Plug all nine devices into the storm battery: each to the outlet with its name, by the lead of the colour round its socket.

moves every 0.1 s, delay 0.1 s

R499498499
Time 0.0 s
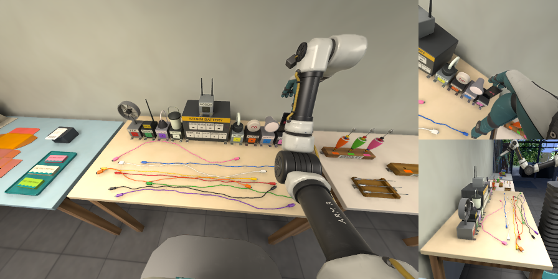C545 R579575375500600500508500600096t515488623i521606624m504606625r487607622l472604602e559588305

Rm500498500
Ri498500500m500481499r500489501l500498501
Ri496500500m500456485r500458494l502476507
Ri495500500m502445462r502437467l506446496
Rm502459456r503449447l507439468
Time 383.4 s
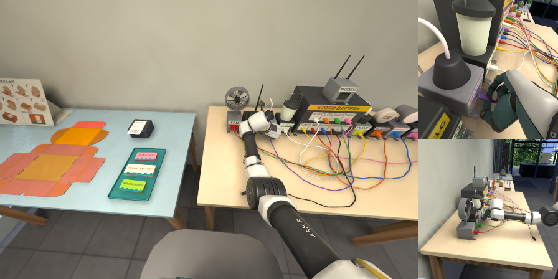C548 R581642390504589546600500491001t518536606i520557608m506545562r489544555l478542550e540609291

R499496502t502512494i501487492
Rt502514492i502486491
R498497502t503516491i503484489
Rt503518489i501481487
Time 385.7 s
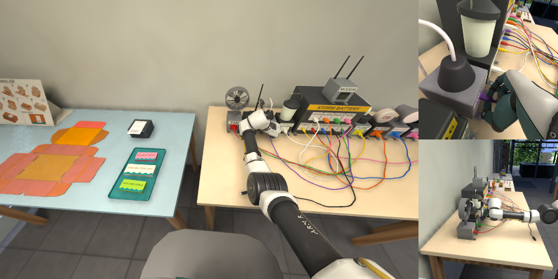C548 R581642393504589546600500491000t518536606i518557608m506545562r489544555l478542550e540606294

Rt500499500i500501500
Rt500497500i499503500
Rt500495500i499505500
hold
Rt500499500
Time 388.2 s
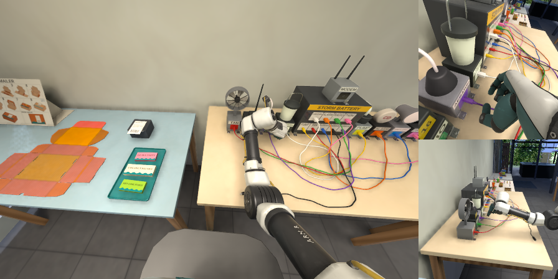C548 R581631380504589546600500491010t517529607i518566608m506543574r490540566l478540560e538615285

R537473480500499500500
R540473482
R541474484500499499500
R540473485
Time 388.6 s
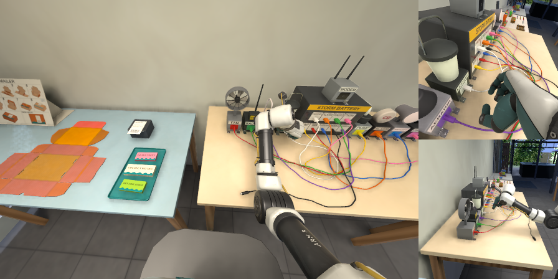C548 R594621372503589546600500492012t517528607i518566608m506543574r490540566l478540560e547617284

R536475486
R531478487501500500500
R519486492
R507493496
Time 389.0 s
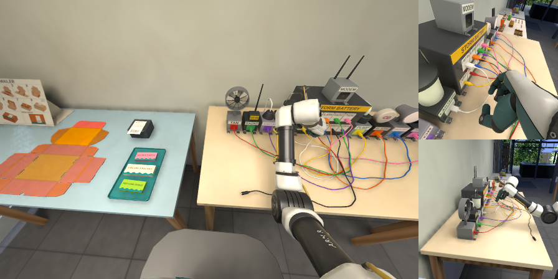C548 R608612367504588547600500492012t517528607i518566608m506543574r490540566l478540560e560615283

hold
hold
hold
B500497500
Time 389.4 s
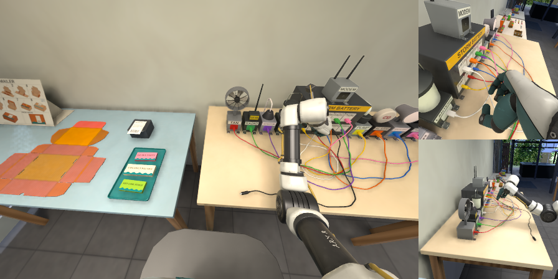C548 R610611366504588547600500492012t517528607i518566608m506543574r490540566l478540560e562615282

B501489500
B503478499
B505466499
B506456499
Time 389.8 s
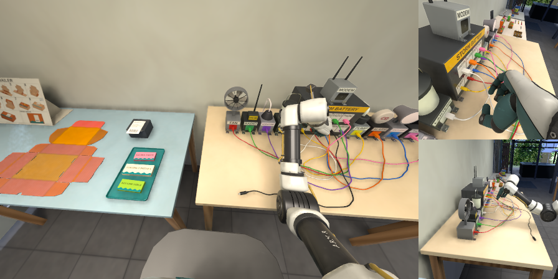C548 R611610366504588547600499492012t517528607i518566608m506543574r490540566l478540560e564615283

B506448499
B507445499
B507444499
B507447499
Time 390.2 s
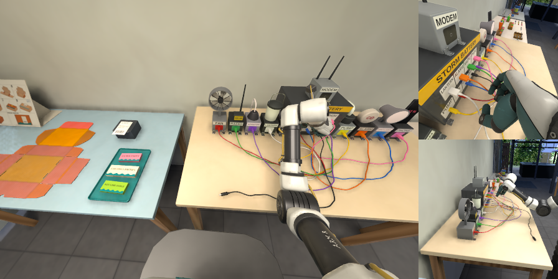C548 R611611366504588547600500492012t517528607i518566608m506543574r490540566l478540560e562615282

B506451498
R497497499 B505459499
B504469499
B502481500
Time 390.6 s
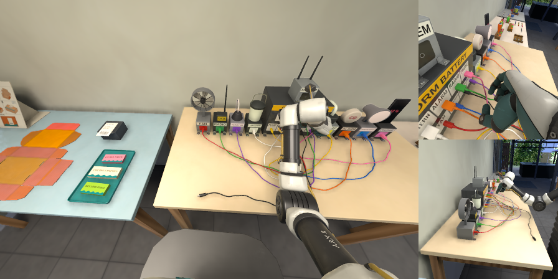C548 R609611366504588547600500492012t517528607i518566608m506543574r490540566l478540560e561615282

hold
hold
hold
hold
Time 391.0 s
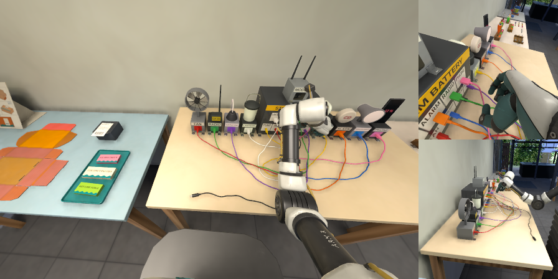C548 R609611366504588547600500492012t517528607i518566608m506543574r490540566l478540560e560615283

hold
hold
hold
hold
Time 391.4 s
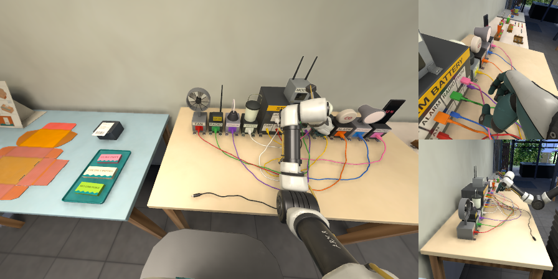C548 R610611366504588547600500492012t517528607i518566608m506543574r490540566l478540560e562615282

hold
hold
hold
R500503512500499500500t500503499i500499499
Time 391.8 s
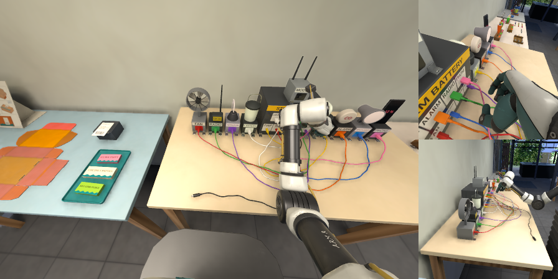C548 R610611366504588547600500492012t517528607i518566608m506543574r490540566l478540560e562615282

R500509525499498501500i500497499m500500499r500500499l501500499
R500513533t500504500i500495500m500501500r499500500l501499500
R500515531499498501500t500501499i500498499m500500499
R500517523500498501500t500502500i500498500m500500501
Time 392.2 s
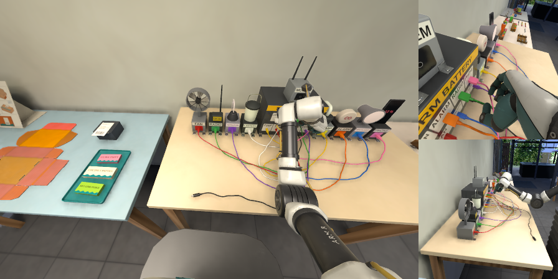C548 R610614374502589546600501494008t517531606i518564608m506544574r490540566l479539559e561611287

R499518515t500500499i500498499m500499500
R499512506t500501501i500499501m500500501
Rt500501500i500498500m500501500r501500500
Rt500500501i500500501
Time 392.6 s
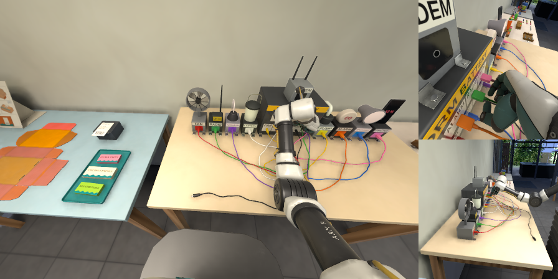C548 R611621381500589546600502496005t517532606i518561607m506543574r490540566l479539560e560608289

Rt500502499i500497499m500500499r500500499l500500499
Rt500504500i500495500m500500501r499500500l500501500
Rm500500501
Ri500495500l500500501
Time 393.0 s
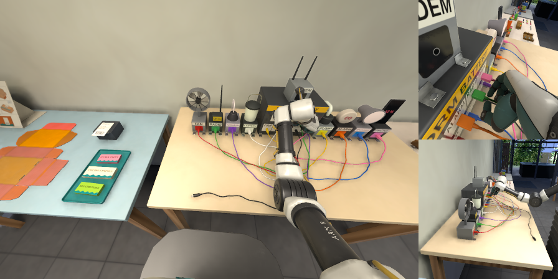C548 R611621381500589546600502496001t517535606i518558608m506544574r490540566l479539559e560609289

Rt500502500i501495500
Ri501495500r501500500
Rt500498500i500499500
Rt500502499i500496498m500500499r500500499l501500499
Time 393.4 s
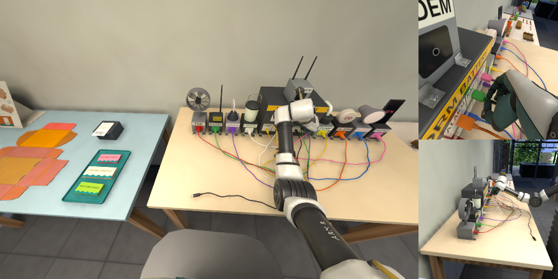C548 R611621381500589546600502496000t517536607i519554609m506544575r490540566l478539560e560609289

Rt501506497i501494496m500500497r500500497l501500497
Rt501508496i502492495
Rm500500497r500500497l501500497
Ri501493496m500500497r500500497l501500497
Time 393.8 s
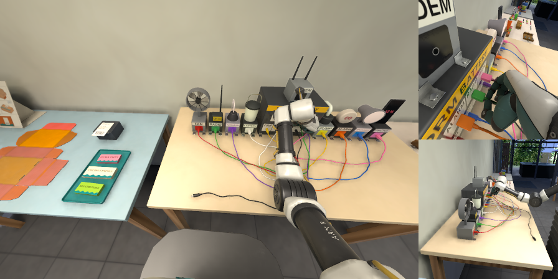C548 R611622381500589546600502496000t518537606i520553608m506544572r490540563l479539557e560609289

Rm500500497r500500497
Rm500500497r500500497l500500498
Rm500500497r500500497l500500498
hold
